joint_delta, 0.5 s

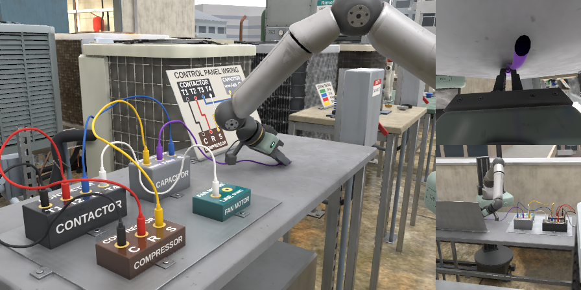R joints 0 52 -18 88 -21 80 -36, 463 -209 15, -67 -40 -63, 51 -86 0, 11. Torso joints 497. Base. Camera 641 851 328, 0 -97 -25, -100 0 1

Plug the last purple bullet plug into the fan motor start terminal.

R411370465630472338665489 B500500500
